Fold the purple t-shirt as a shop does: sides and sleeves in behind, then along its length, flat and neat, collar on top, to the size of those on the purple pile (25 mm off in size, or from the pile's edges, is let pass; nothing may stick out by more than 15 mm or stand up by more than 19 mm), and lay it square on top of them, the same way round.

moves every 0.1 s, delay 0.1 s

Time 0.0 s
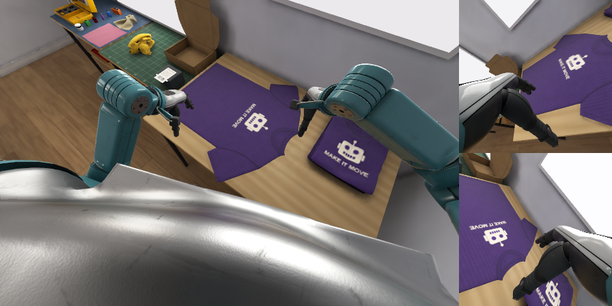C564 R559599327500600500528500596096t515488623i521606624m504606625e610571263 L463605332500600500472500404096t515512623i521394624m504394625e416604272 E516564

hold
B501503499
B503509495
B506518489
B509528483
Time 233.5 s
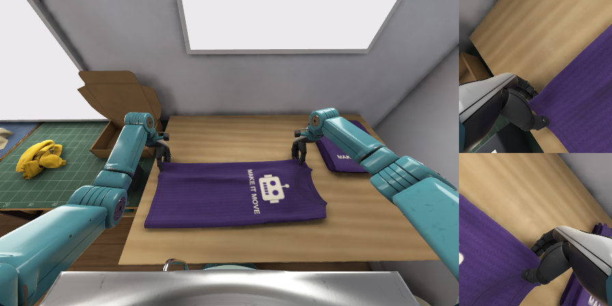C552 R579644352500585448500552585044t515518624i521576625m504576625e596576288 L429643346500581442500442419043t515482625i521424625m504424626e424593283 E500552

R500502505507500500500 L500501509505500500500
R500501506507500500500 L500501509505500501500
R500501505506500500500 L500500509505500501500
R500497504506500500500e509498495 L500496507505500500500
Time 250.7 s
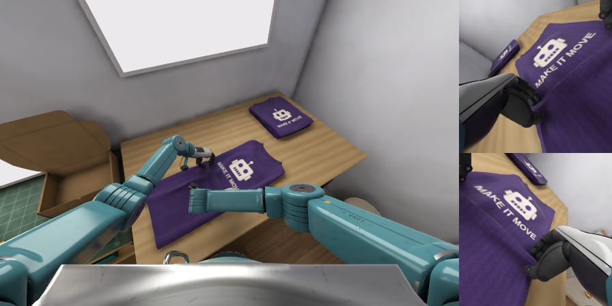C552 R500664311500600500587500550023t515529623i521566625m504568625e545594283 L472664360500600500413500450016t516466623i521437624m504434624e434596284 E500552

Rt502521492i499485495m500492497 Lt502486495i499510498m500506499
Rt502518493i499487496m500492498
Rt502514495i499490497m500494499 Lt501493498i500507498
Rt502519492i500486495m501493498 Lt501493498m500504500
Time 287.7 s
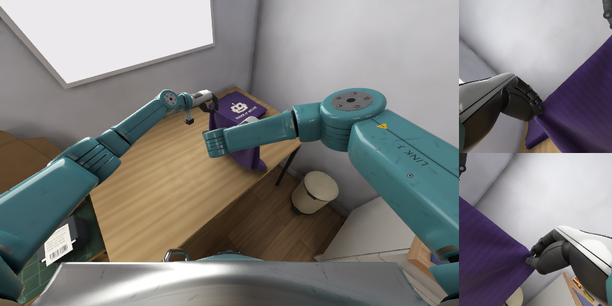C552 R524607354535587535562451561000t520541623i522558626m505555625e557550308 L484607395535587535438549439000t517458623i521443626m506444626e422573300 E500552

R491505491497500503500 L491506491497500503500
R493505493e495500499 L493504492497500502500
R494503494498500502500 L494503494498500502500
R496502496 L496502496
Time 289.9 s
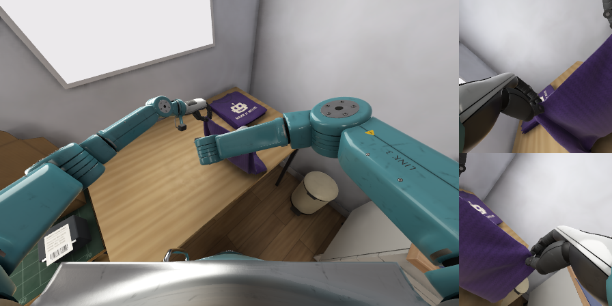C552 R517613347528592528565460564000t520541623i522558626m505554625e554554307 L477613388528592528435540436000t517458623i521443626m506444626e414574297 E500552

R490514491497500504500 L490514490497500503500
R489516490496500504500 L489516489496500504500
R488517488496500504500e497520495 L488518488496500504500
R488517488496500504500e498525493 L488517488496500504500
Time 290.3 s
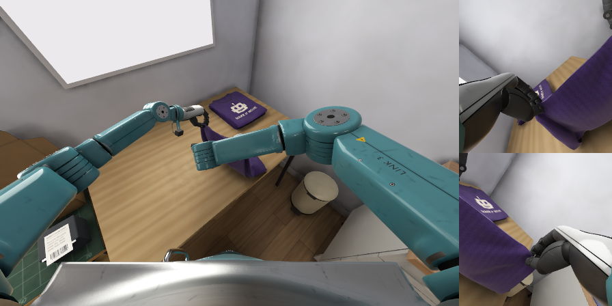C552 R512620343524594524567467566000t520541623i522558626m505554625e552558306 L472619383524594524433533434000t517458623i521443626m506444625e411575295 E500552

R489518488496500504500t501536479e498525492 L488518488496500504500
R488517488496500504500e497522491 L489517488496500504500
R488518488496500504500e496522490 L488518488496500504500
R488518488497500504500e496522489 L488517489496500504500
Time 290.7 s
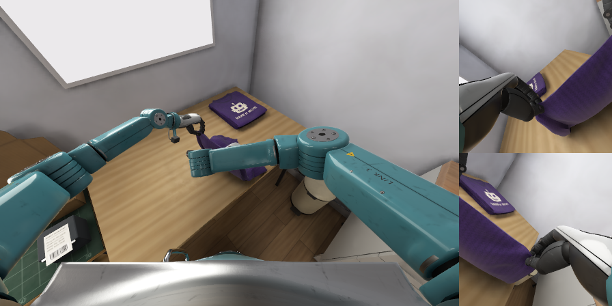C552 R507627338518597518569475568000t520541623i522558626m505554625e550568303 L467627378518597518431526432000t517458623i521443626m506444625e408576292 E500552

R489518488497500504500e496521489 L488518488496500504500
R489517488496500504500e495517490 L488518488496500504500
R488517488496500504500 L488518488496501503500
R487517488497500504500 L488517488496500503500
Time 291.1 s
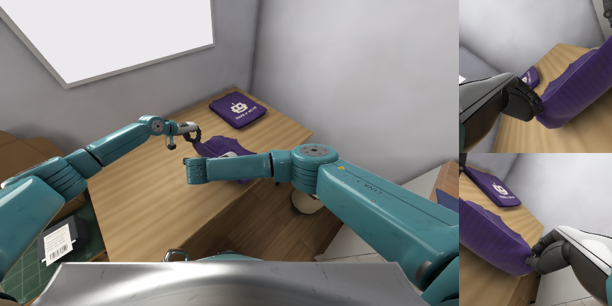C552 R502634333513598512570482569000t520541623i522558626m505554625e548576298 L462635373512598513430518431000t517459623i521443625m506444625e405577290 E500552

R488518488497500504500i497472486 L488517488496500504500
R488518488496500504500 L488517488496500504500
R489517489496500504500 L489518488496500504500
R488517488497500504500t501537479i497472486e494515488 L488518488497500504500
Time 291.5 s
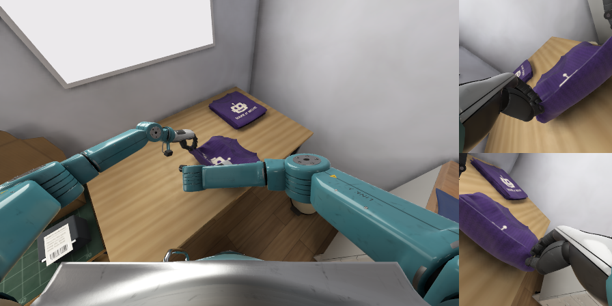C552 R496642327507599507571490570000t520540624i522557626m505554625e545581295 L456642368507599507429510430000t517459623i521443625m506444625e403578288 E500552

R488518488497500503500 L488518488497500503500
R488518487496500503500 L488517488496500503500
R488517488497500504500 L488517488496500503500
R489518488497500504500m500487493 L489518488497500504500
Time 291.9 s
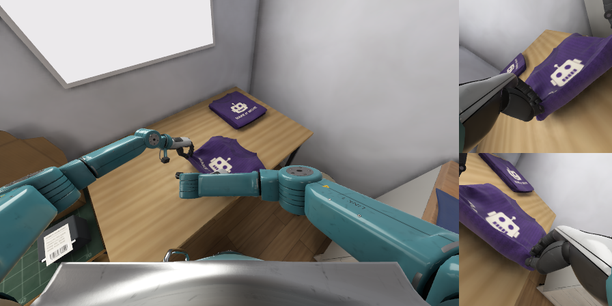C552 R491649322503600502571497570000t520540624i522557626m505554625e542586290 L451649363502600502429503430000t517459623i521443625m506444625e402580285 E500552

R489518488497500503500 L488518488497500504500
R488517488497499503500 L488517488497500503500
R488517488497500504500 L488518488497500503500
R489517488497500504500e492510485 L488518488497500503500e498501497
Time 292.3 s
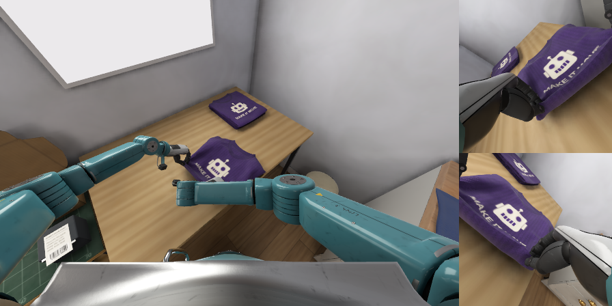C552 R486657317498600498571503570000t521540624i522556626m508553625e538589286 L446657357498600498429497430000t517459623i521444625m506444625e400581283 E500552

R489515489497500503500e492510486 L490515490497500503500e498500498
R491513491498500502500e492506490 L491512492497500502500e499501498
R493511493498500502500 L493511493498500502500
R495508495 L494508494
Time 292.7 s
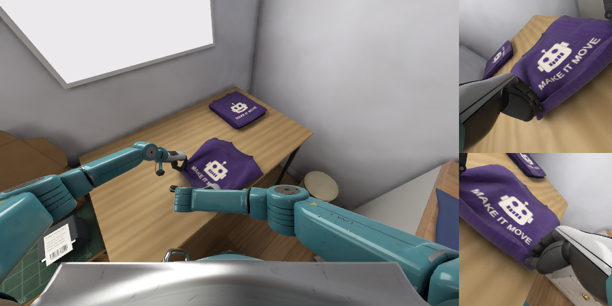C552 R482663313494600494571508570000t521540624i522556626m508553625e535592281 L441663353494600494429491430000t517459623i521444625m506444625e400582282 E500552

R497505496499500501500 L497505496499500501500
R497503497 L498503497
L499502499
hold
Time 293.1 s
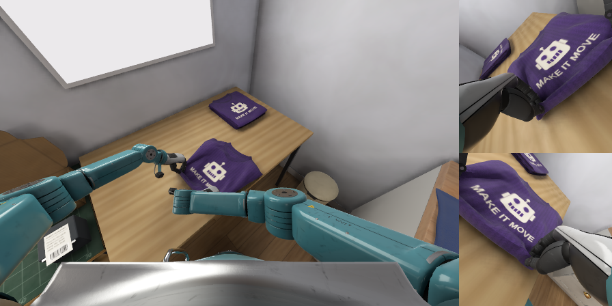C552 R480665311493599493571510570000t521539624i522556626m508553625e533593280 L440665352493599493429490430000t517459623i521444625m506445625e399583281 E500552

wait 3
Rm497488494
R499500499t499530485i498479490m497491495 L499500499t502473486i499520490m499510495
Rt496511495i499492496m497499498e499497502 Lt499491496i500508497m499502498
R498500498t495498500i500500499m498503500 L498500498t498504501i500499500m499498500
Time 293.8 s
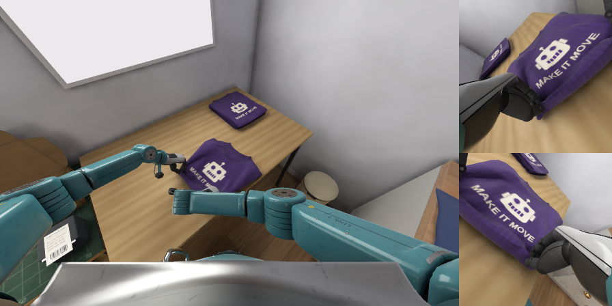C552 R480665311493599493571510570000t520539624i521556626m507553625e533593279 L440665352493599493429490430000t517459623i521444625m505444625e399583281 E500552

Rt496493501i501505500m498508501 Lt498509501i499494500m500494500
R499500499t495495500i501503500m499505501e499497503 L498500499t498506501i499497500m500497500
R499500499t496492500i501507500m499508500 Lt498509500i499493500m500493500
Rt498496499i500502500m500503500 L499499499t499503500i500498500m500498500
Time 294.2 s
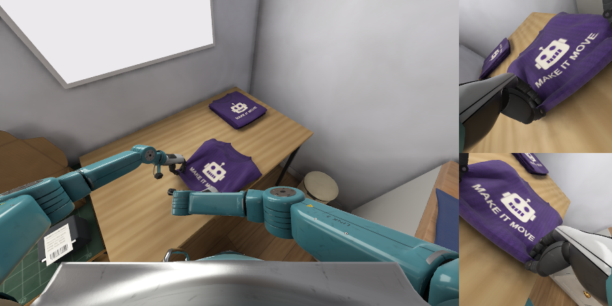C552 R479665310493599493571510570011t516533625i521560625m504560625e532592280 L439665351493599493429490430012t515466625i521440625m504440625e399583281 E500552

R499500499t500495500i500505500m500505500 L499499499t500505500i500495500m500495500
R499499499t501498500i499502500m500502500 Lt501501500i501498500m500498500
R499498499i500503500m500502500 L499499499t501502500i500497500m500497500
R499496499t501498500i500502500m500502500 L499496499t500502500i500498500
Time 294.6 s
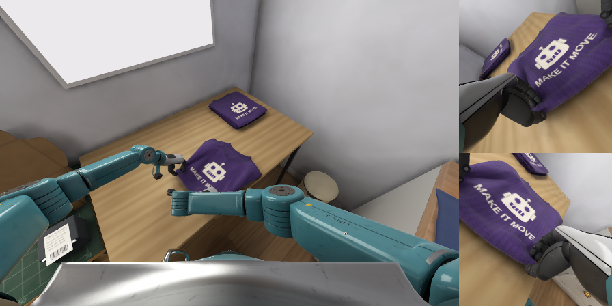C552 R479665310493599493571510570022t514528624i521564625m504565625e532591281 L439665351493599493429490430021t515471625i521435625m504435625e398582280 E500552

R499493499t501499500i500502500 L499492499m500498500
R499489499t500498500i500503500m500502500 L499489499t500503500i500498500m500498500
R498485499t500498500i500502500m500502500 L498485499t500502500
R498482499t500497500i500503500m500503500 L498482499t500502500i500498500m500498500
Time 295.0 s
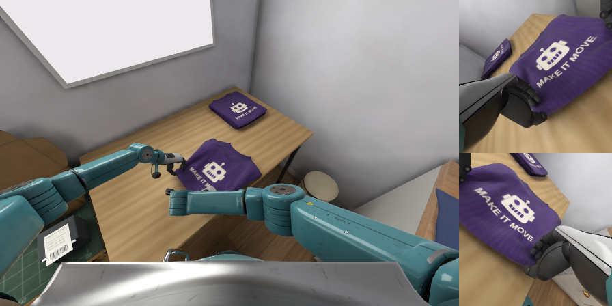C552 R478662310493599493571510570025t515527624i521567625m504567625e532591281 L438662350493599493429490430025t515473624i521433625m504433625e396581280 E500552

R499480499m500502500 L498479498t500502500i500498500m500498500
R500479499 L498478498t500502500i500498500m500498500
R501481500 L499480499500501500500t500502500i500498500m500498500
R504483500500498500500 L501483499500502500500t500502500i500498500m500498500
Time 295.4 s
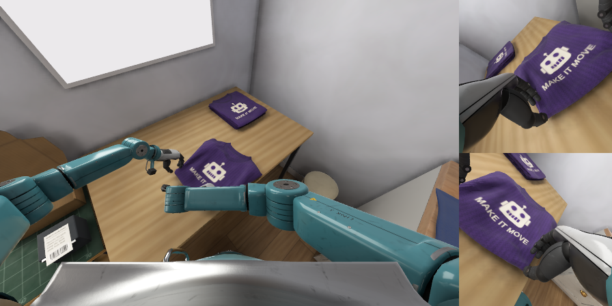C552 R478654309492599493571510570030t515524624i521570625m504570625e534589284 L437654349492599493429490430030t515475624i521431625m504431625e392577278 E500552

R513484499501496499500 L504484497500505499500t500502500i500498500m500498500
R521484497501493499500 L508484495501508498500t500503500i500498500m500498500
R531486496501491498500 L511485493502511497500i500498500m500498500
R537487495502489498500 L513487492502513497500t500502500i500498500m500498500
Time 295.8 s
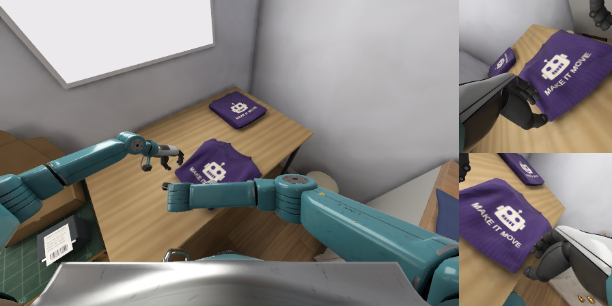C552 R483647308493600494567509574031t515524624i521570625m504570625e541589287 L439647348493600494425491435034t515478624i521428625m504428625e389575278 E500552

R542489495503487498500 L515488491502515497500t500502500
R545491494502487497500 L517489490502517497500i500498500m500498500
R546492493502487497500e549491507 L518492489501518497500
R542494492502488498500e546489505 L517494490501517497500
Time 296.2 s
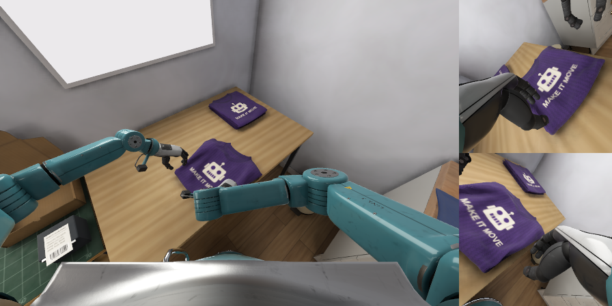C552 R500642306497600497553504585031t515524624i521570625m504570625e561589291 L445641344497600499412497452039t515480624i521426625m504426625e388574277 E500552

R527497495501493499500 L511497493500510498500
hold
hold
R499500500500500499500 L499500500500500500500
